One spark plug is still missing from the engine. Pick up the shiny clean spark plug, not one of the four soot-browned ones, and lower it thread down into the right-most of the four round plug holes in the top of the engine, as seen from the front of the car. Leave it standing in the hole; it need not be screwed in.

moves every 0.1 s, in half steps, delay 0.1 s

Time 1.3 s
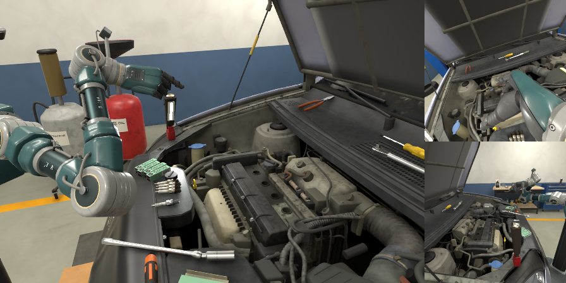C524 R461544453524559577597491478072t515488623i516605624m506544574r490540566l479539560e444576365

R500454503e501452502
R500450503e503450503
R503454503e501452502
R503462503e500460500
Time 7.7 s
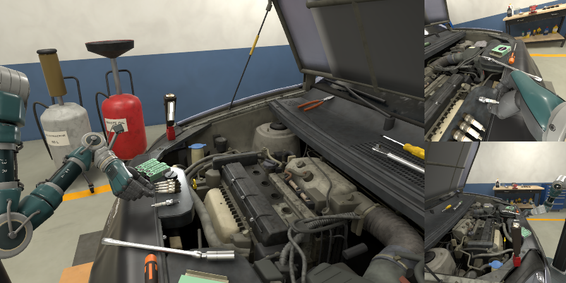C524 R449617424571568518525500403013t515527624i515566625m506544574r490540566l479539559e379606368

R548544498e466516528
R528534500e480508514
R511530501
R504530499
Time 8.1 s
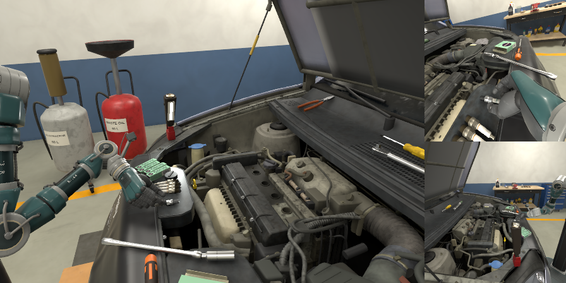C524 R457624424571568518524500403013t515527624i515566625m506544574r490540566l479539559e375608372

R502524499
R503516500
R501512502500498503500
Rt498501500
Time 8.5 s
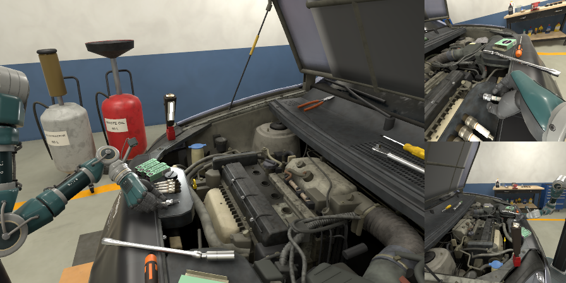C524 R458628423572567518524500403013t517527624i516566625m506544574r490540566l479539559e373608372

R504512502500500503500t498505500i500496500
hold
Rt498505500i500495500
Rt498505500i500495500
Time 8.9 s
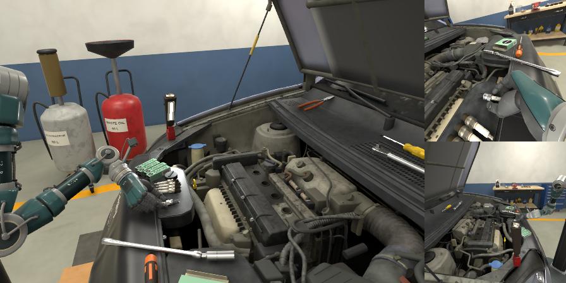C524 R458628423571568518525500403009t517530625i516565626m506544574r490540566l479539559e374608372

Rt498505500i500494500
Rt498506500i500493500
Rt498502499i500492499
R503512503t498505498i500494498
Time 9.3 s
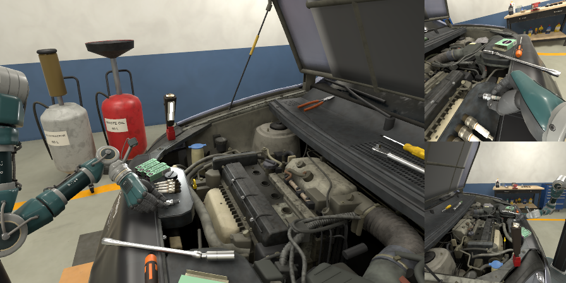C524 R458628423572568518525499403003t517534625i516562627m506544574r490540566l479539559e374608372

Rt498508497i500491496m500500498r500501498l500501499
Rt499511497i501489496m500500497r500500497l501500497
Rt499511497i501489497m500500497r500500497l501500497
Rt499512497i502489497m500500497r500500497l501501497
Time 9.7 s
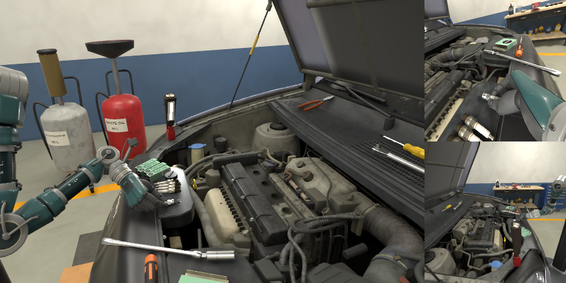C524 R458628423571568518525500403000t517536624i516557625m506544572r490540564l479539558e374608372

Rt499512496i502488496m500500497r500500497l501500498
Rm500500497r500500497l500500498
Rm500500497r500500497l500500498
hold
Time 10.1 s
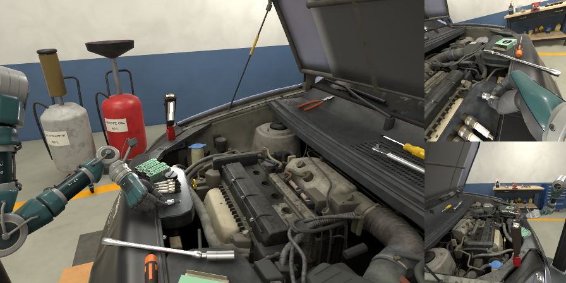C524 R458628423571568518525500403000t518537624i517557626m506544569r490540561l479540555e374608372

R501506502m500500497r500501498l500501498
R501504502
R503500500m500500497r500501498l500501498
R501496502
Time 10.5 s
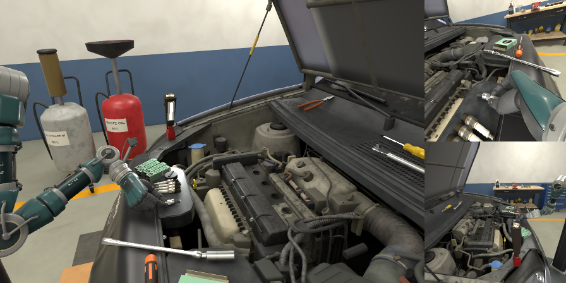C524 R458628423571568518525500403000t517537624i517557626m506544565r490540558l478541552e374608372

R501490502t500510497i501490497m500501498r500501499l500501499
R504484502t500506498i500494498r500502499
R506480500t501505499m500500501r499502501l500500501
R507474502i500494498m500499502r500501502l501499502e514500498
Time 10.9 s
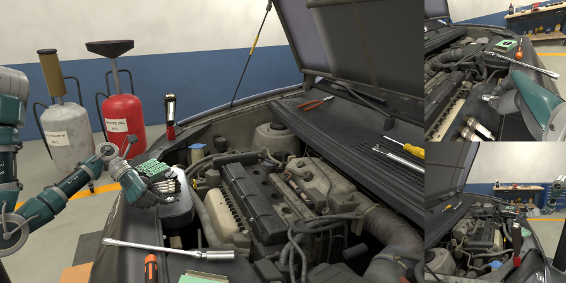C524 R458625424571568518525500403000t516537624i516557626m506545563r490542556l478542551e374608372

R511470504m500499503r500500502e511504507
R517470504i501495498e498510523
R517472504e496512527
R514480504
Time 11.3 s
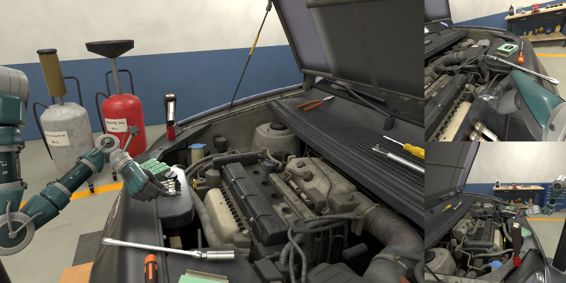C524 R460617424571568518525500403000t516537625i516557625m506544566r490542559l479541553e376610376

hold
hold
hold
hold
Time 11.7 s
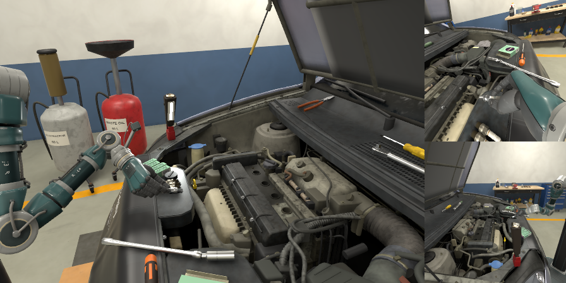C524 R461616424571568518525500403000t516537625i516557625m506544566r490542559l479541553e376611377

R513500502493494501500
R524496503487486503500
R534494506481478505500
R542492506477474507500
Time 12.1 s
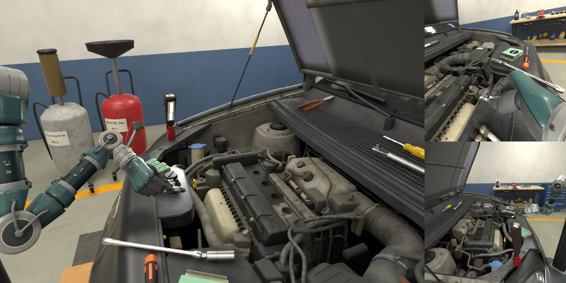C524 R465615425568571519534492406000t516537625i516557625m506544566r490542559l479541553e381609375

R548490507475474505500
R552492509477474507500e556476474
R555494509477472507500e559472474
R557494509475472505500t502506498r500499501l500500501e557470475
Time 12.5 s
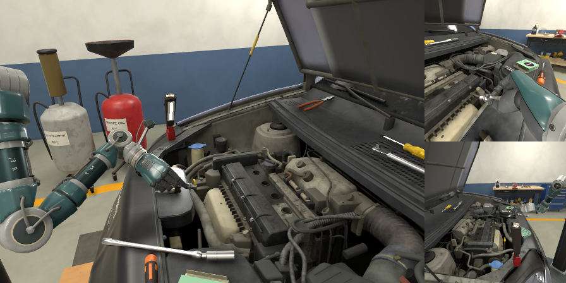C524 R475613427561577518553478418000t516537625i516557625m506544566r490542559l479541553e393605370

R559494511474472506500t502508497i500494498e556468479
R562494511475472508500t502509497i501492498m500501499r500500499l500500499e555466482
R563496512477472507500t501509497i501491497m500501498l500501498e555464482
R564496511475472505500t501510497i501490497r500501498e555462485
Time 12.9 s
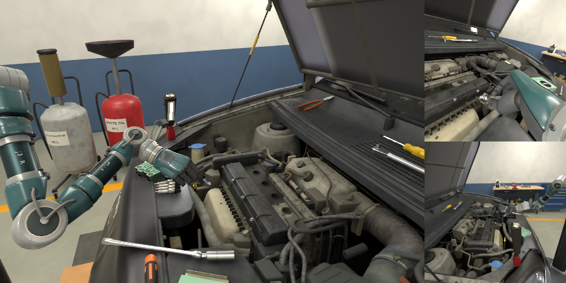C524 R486612429554583515568468434000t517538624i516557625m506544566r490542559l478541553e403599367

R566498513475472505500t501511496i502489496m500500498r499501498e555460488
R566498513477474507500e553458489
R566500513477474507500l500500499e552456493
R568500513475472505500e550454494
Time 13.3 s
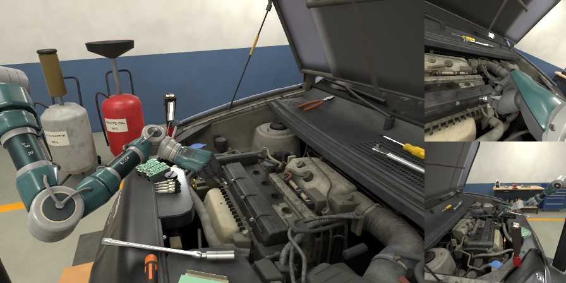C524 R502611431548587509582460459000t517538624i516557625m506545563r490543557l478542551e418588365

R567502514475472505500e550454497
R566504513475472505500
R567504514475472505500
R565506515477472507500
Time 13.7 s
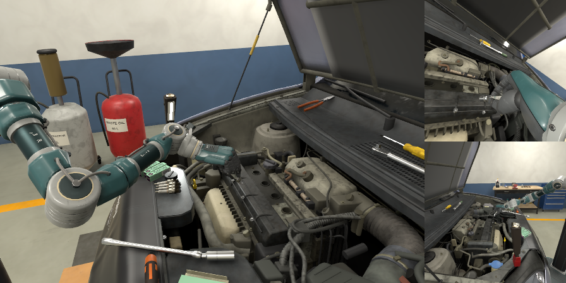C524 R516611434543590502589458485000t517538624i516557625m506545563r490543556l478541551e429579366

R563506515477472507500
R561508514474472506500
R561510514474472506500
R560510515475472505500
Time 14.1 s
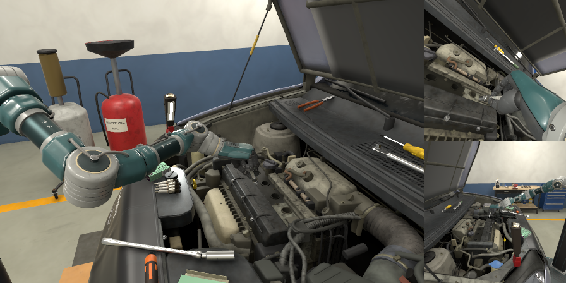C524 R530613436539592493592462511000t517538624i516557625m506545563r490543556l478541551e439569370

R556512513477472507500
R553514513477472507500
R551514514475472505500
R548516514475472505500
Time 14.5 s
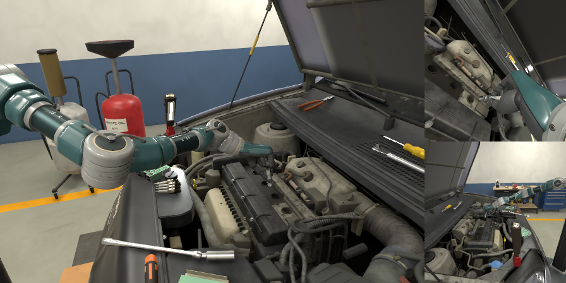C524 R542615438538591484588470536000t517538624i516557625m506545563r490543556l478541551e445565378

R543518514477472507500
R540520513475472505500
R537520513475472505500
R532520513477472507500
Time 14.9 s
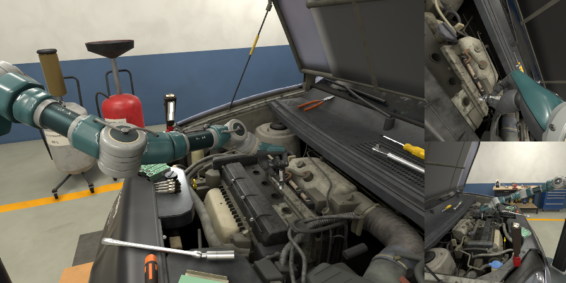C524 R550618440538589476581480556000t517538624i516557625m506545563r490543556l478541551e448565386

R525516511478476505500
R515514508481480503500
R511510507488486502500
R507508505493490501500t501509497i501491497r500501499
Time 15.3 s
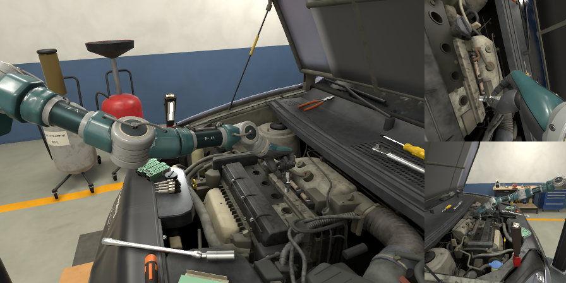C524 R556621441540587470570493571000t517538624i516557625m506545563r490543556l478541551e451565397

Rt500505498i500494498
R500504503t500504499i500496499m500500501r500500501l501500501
Rm500500502r500499502l501499502
Rm500500503r500499503
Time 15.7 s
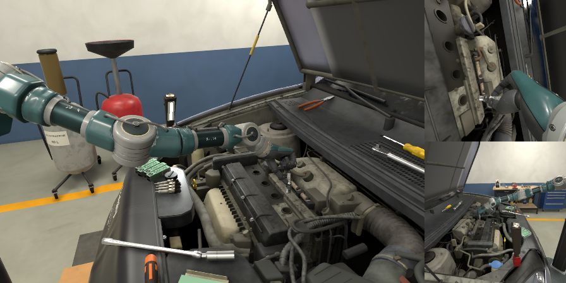C524 R556621441540586469569494572000t517537624i516557626m506545564r490543557l478541551e451565398

R500502503498500501500l500499502
hold
R500506503
R498520501e500516497
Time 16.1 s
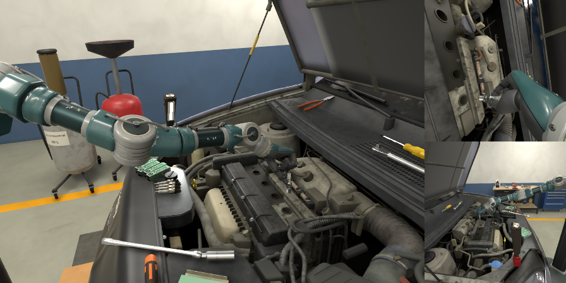C524 R556622441540586469569495573000t517537624i516557626m506545566r490542559l478540554e451565399

R498536501e499534496
R500544503e500544497
R500538503e500540497
R500528503e500528497
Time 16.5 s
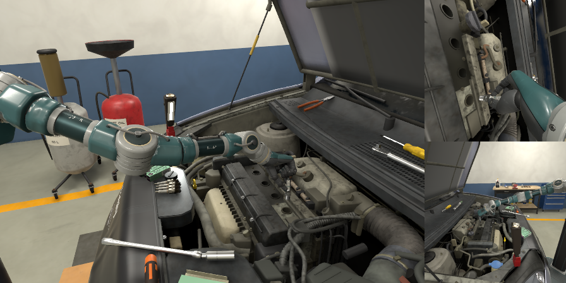C524 R556630441540586469569495573000t517537624i516557626m506545566r490542559l478540554e451573399

hold
hold
hold
hold
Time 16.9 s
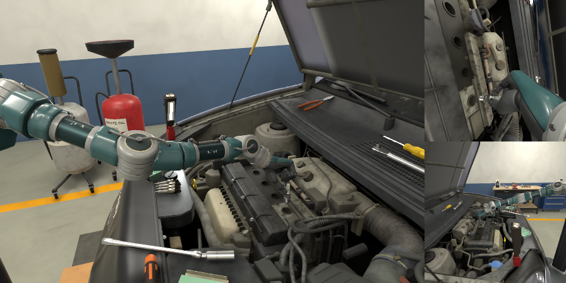C524 R556631441540586469569495573000t517537624i516557626m506545566r490542559l478540554e451575399

R496512495504500505500
R493520488508500506500
R494522490
R497522497501500502500
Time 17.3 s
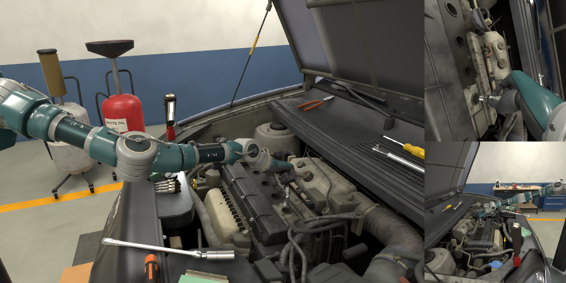C524 R555634439537588472569494572000t517537624i516557626m506545566r490542559l478540554e451575398

R500526503
R500526503
R500528503
R500528503
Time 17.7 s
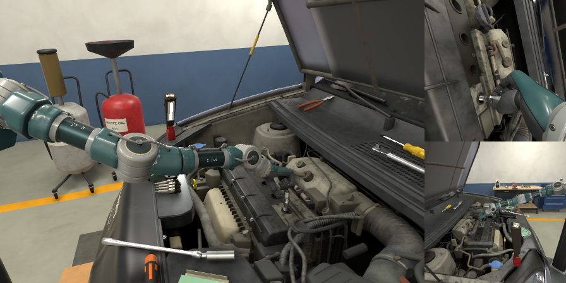C524 R555639439537589472569494572000t517537624i516557626m506545566r490542559l478540554e451577399

R500530503
R500528503
R500522503
R500514503
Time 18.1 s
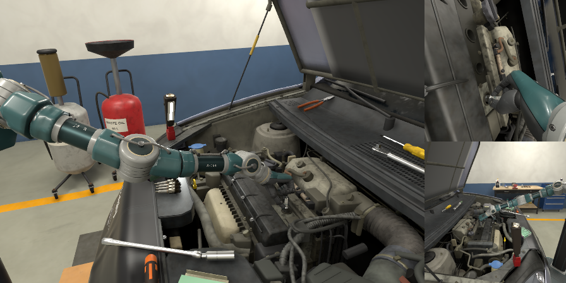C524 R555645439537589472569494572000t517537624i516557626m506545566r490542559l478540554e450579403

hold
hold
hold
hold
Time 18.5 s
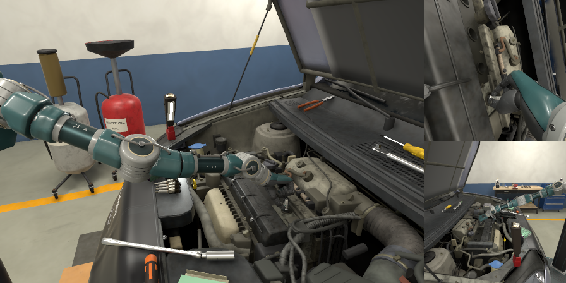C524 R555646439537589472569494572000t517538624i516557626m506545566r490542559l478540554e450580405

R498502501
R497500503
hold
hold
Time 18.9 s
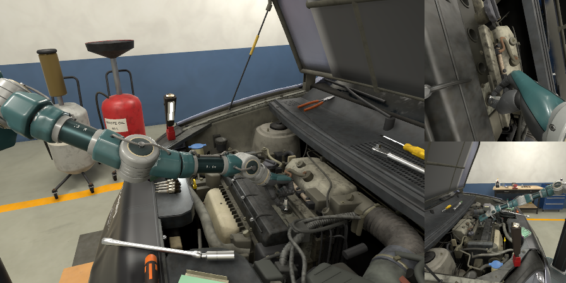C524 R555645439537589472569494572000t517538624i516557626m506545566r490542559l478540554e450580404

Rt499504499i501494498m500499501
hold
Rt500503499i501496499
Rt500502500i500499500m500501499
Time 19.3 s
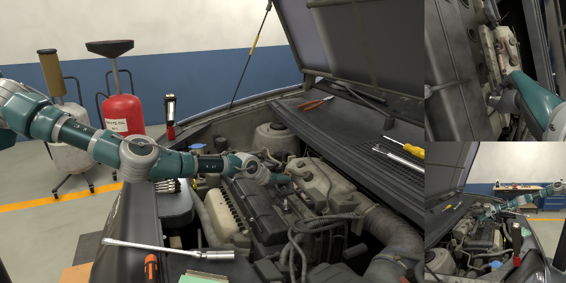C524 R555645439537589472569494572000t516537624i516557625m506544567r490542559l478540554e450580404

Rt501500500i500501500
Rt501499500i500502500
Rt501498500i500502500
Rt500497500i499504500m500500501r500500501l500500501
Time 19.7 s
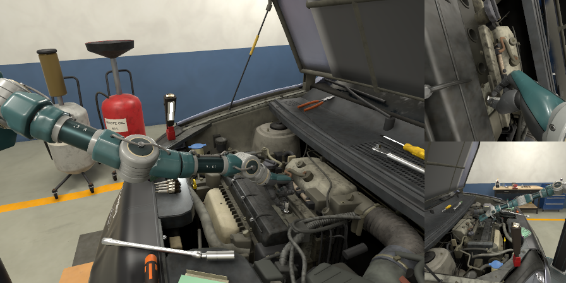C524 R555645439537589472569494572001t517536625i516559626m506545566r490542559l478540554e450580404

Rt499495500i499504500m500498504r500498503l500500502
Rm500499505r500499504
Rt499497500m500499505r500499504
Rt499499500r500499503l501500502
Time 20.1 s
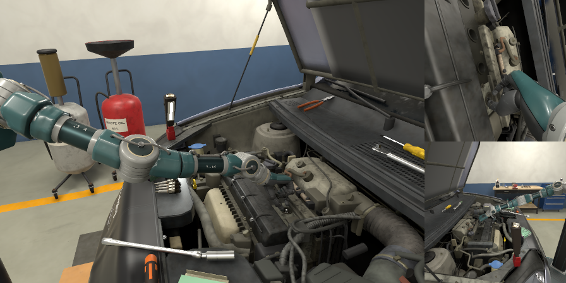C524 R555645439537589472569494572006t516532625i515562626m506543571r490541562l478540555e450580404

R498500501t499498500i500501500m500500502r500500502
R498488501t499495500i500505500m500500502r500500502
R500470500i500504500l500500502
R496446501
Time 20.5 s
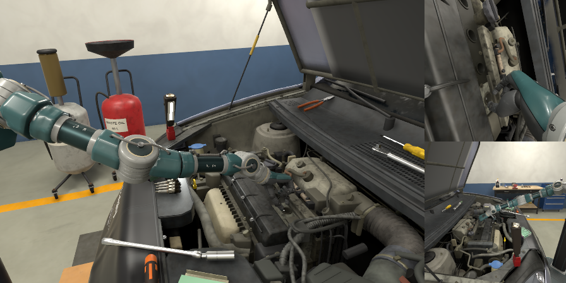C524 R555642439537589472569494572012t515527625i515566626m507543574r490540566l478540558e450579401

R486430502
R473418496l500499501
R464412494
R454418495
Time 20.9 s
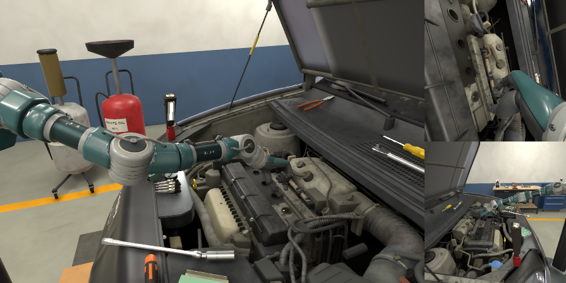C524 R551627438537588472569494572013t515526625i515567626m507543574r490540566l478540559e451573391

R449432496l501500500
R466462500
hold
R498504504
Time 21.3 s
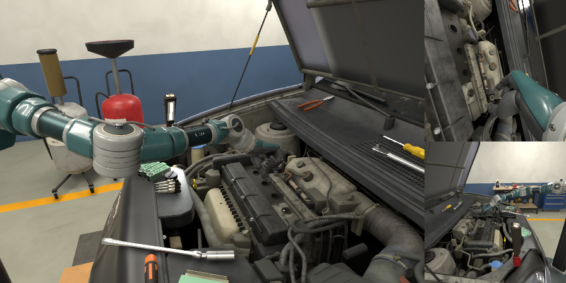C524 R542615437537588472569494572013t515526625i515567626m507543574r490540566l479539559e450560378

hold
hold
hold
hold
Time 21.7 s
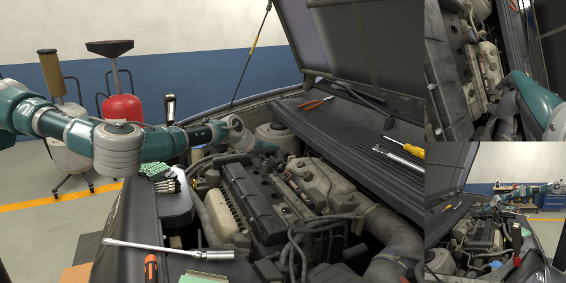C524 R542615438537589472569494572013t515526625i515567626m507543574r490540566l479539559e450560378

hold
hold
hold
hold
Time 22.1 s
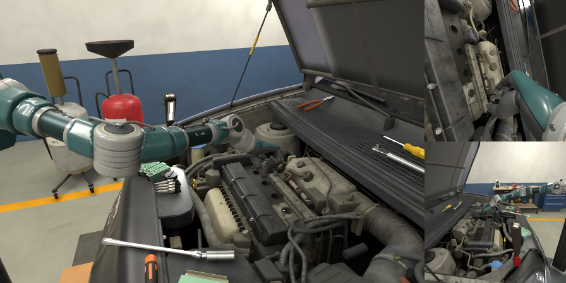C524 R542615437537589472569495572013t515526625i515567626m507543574r490540566l479539559e450560378

hold
hold
hold
hold
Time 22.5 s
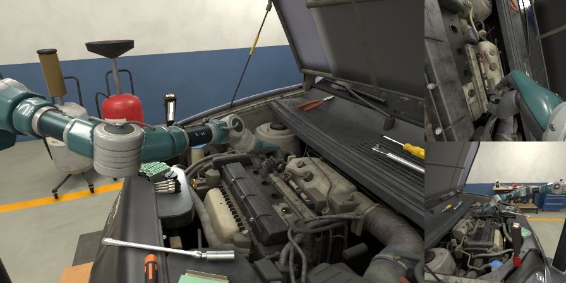C524 R542615437537589472569495572013t515526625i515567626m507543574r490540566l479539559e450560378

done
